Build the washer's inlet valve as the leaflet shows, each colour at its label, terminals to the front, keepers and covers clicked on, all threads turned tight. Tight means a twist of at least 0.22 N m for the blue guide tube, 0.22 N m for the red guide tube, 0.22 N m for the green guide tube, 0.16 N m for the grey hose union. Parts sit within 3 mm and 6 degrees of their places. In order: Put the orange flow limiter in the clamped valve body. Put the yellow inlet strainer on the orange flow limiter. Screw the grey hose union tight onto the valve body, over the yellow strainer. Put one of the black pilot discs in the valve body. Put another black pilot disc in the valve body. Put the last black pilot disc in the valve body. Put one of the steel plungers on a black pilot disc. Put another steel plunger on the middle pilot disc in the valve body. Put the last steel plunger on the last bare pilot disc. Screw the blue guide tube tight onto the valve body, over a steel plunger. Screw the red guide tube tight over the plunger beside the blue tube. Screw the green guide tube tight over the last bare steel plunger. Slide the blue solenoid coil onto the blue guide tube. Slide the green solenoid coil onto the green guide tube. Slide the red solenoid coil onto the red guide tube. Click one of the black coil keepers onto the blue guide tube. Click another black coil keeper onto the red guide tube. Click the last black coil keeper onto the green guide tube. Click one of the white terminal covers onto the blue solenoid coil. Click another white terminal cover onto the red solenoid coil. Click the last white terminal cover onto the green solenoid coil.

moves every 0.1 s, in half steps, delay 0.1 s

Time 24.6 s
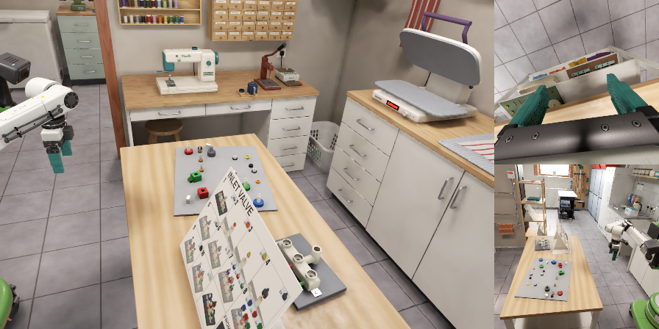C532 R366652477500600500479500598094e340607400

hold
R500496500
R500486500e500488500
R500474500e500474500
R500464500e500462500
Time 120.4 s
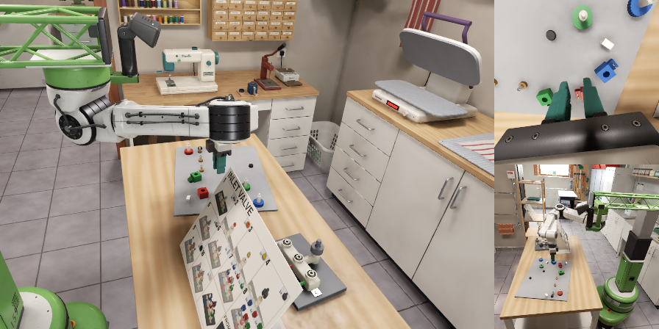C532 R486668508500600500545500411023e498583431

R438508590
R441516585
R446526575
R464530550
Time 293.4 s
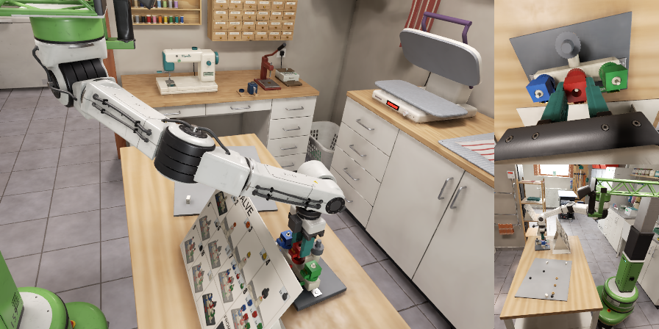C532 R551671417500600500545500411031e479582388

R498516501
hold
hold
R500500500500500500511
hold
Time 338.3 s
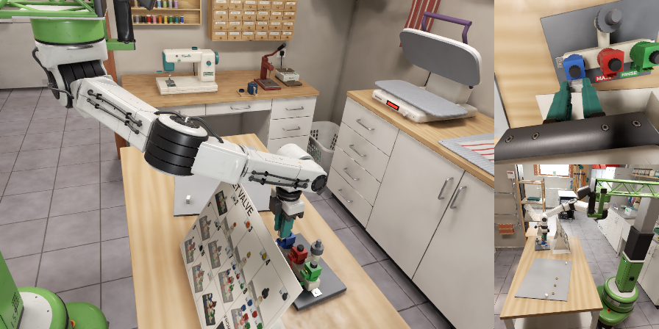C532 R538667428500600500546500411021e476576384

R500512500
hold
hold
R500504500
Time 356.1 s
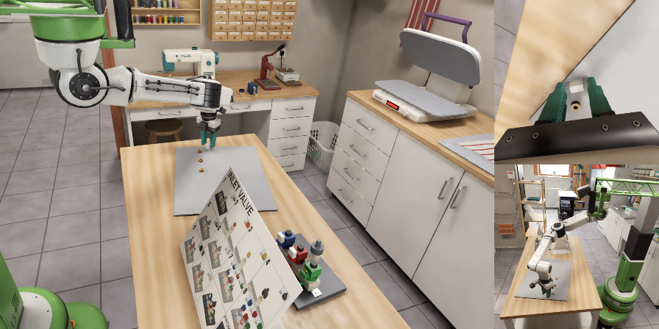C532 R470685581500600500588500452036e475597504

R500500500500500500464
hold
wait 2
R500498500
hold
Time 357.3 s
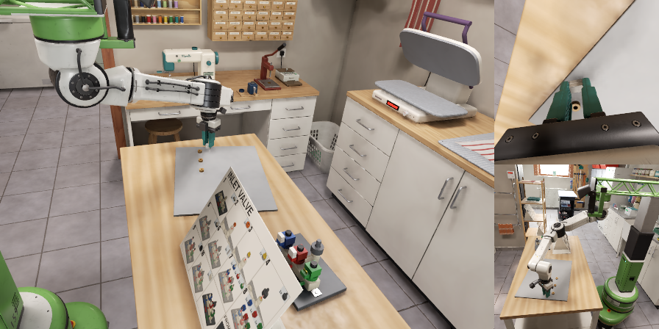C532 R470685581500600500588500452021e475597504

R502440496
R505422485500502500500
R519426457500504500500
R532446427498506501500
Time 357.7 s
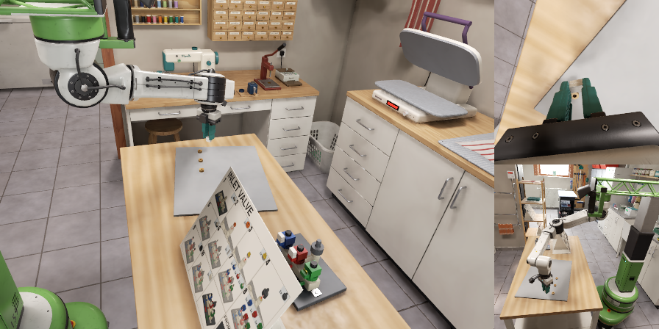C532 R470674580500600500587500451021e480589502

R541468409498508501500
R543484402498510501500
R544494401498510501500e544494401
R544496401498510501500e537496399
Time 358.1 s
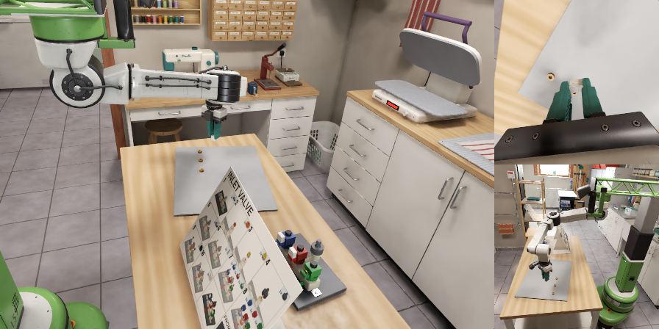C532 R478665562500600500584500446021e492583484

R544496401500510500500
R544494401500510500500
R544496401498508501500
R544496404498508501500
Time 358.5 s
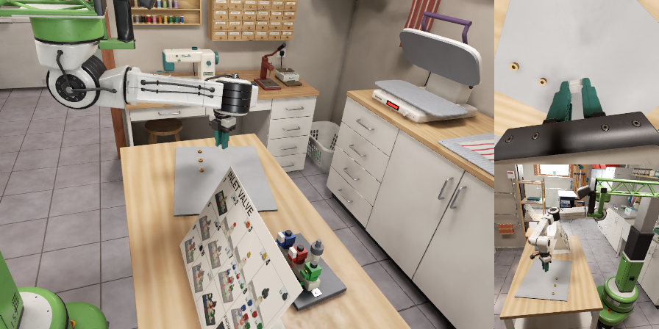C532 R488664541500600501580500440021e498581462

R544494404500510500500
R544494404500510500500
R544494401498510501500
R544496401497508500500
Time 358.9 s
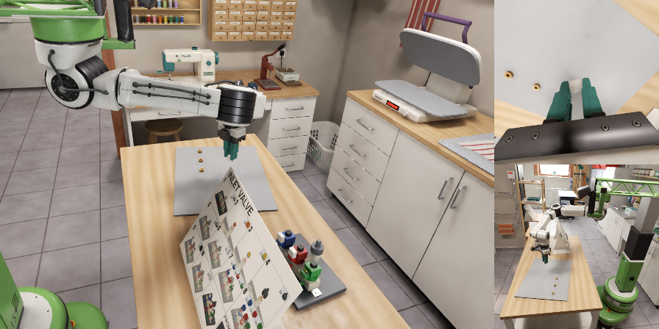C532 R498663520500600501576500435021e500578441

R544494401499508498500
R544494404500510500500
R544494404500510500500
R544496404500510500500
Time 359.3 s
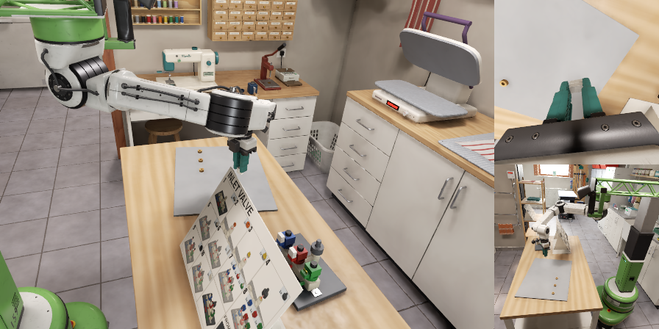C532 R508662498500600500571500430021e497575421

R543494402498510501500
R544494401498510501500
R544496401500508500500
R544496404500508500500
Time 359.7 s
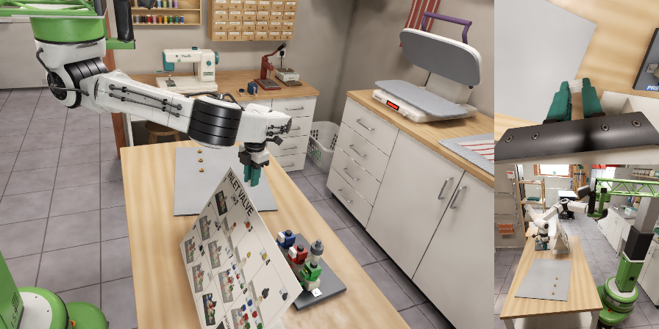C532 R517661477500600500566500425021e491573405

R544494404500510500500
R546494403499510498500
R544494401499510498500
R544494404500510500500
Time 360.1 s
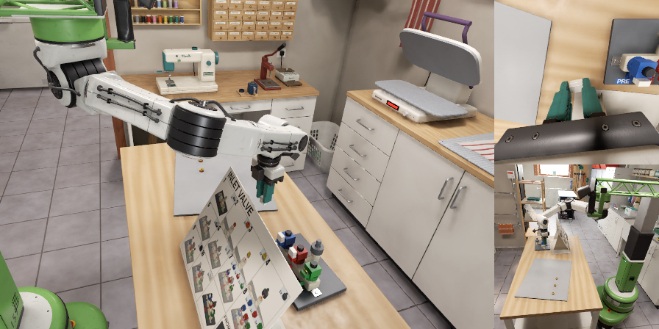C532 R526660458500600500561500421021e483572392

R544494404500510500500
R544494404500508500500e474512470
R544494401500508500500
R543496402499510498500
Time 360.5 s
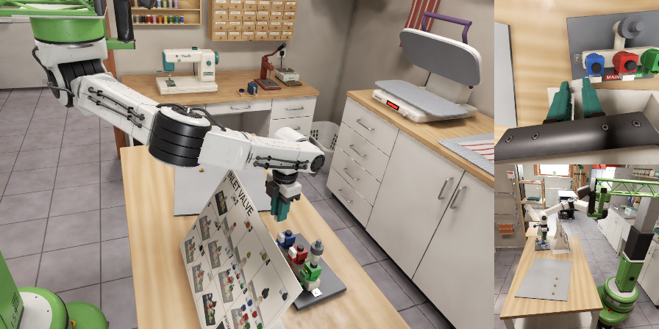C532 R537659435500600500555500416021e477573385

R544494404499510498500
R544496404500510500500
R542504408500508500500
R537512418499508498500
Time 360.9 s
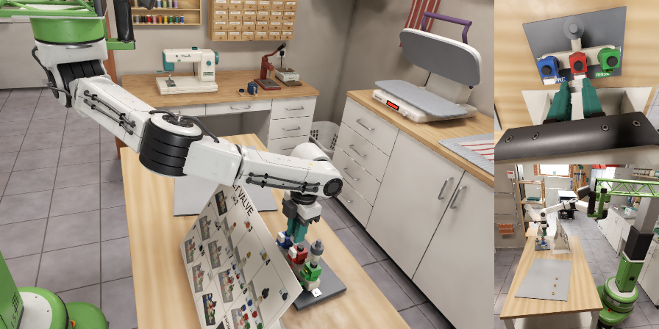C532 R547658413499600500548500412021e474575382

R524518445
R512522474499502498500
R505516490
hold
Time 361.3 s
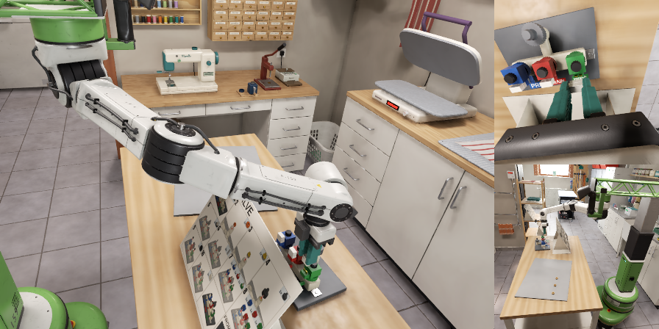C532 R552662401500600500545500411021e475579383

hold
hold
R500508500
R500516500
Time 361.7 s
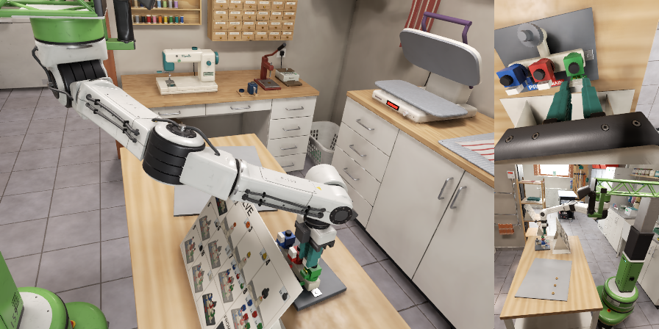C532 R552663400500600500545500411021e475580383

R498522501
R498522501
R500518500
R501514502
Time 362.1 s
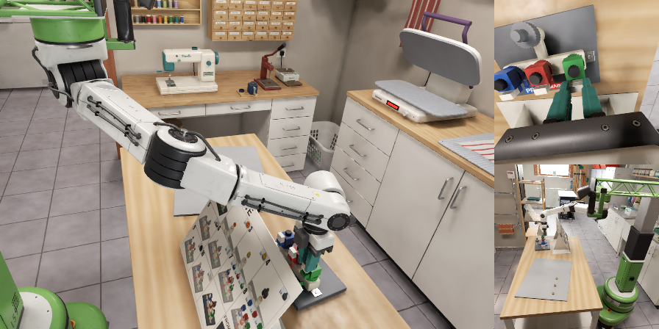C532 R552667400500600500545500411021e475582384

R500508500
hold
hold
hold
R500504500
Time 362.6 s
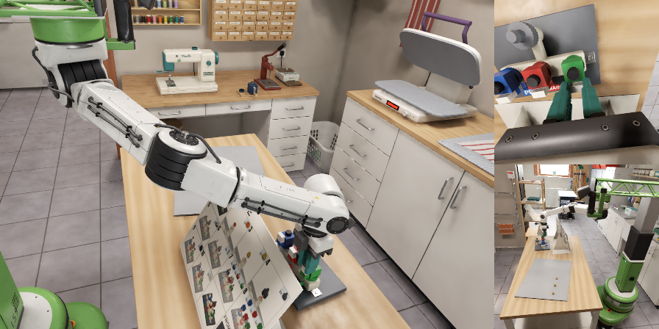C532 R552669400500600500545500411021e476584384

R500510500
R498512501
R498516501
hold
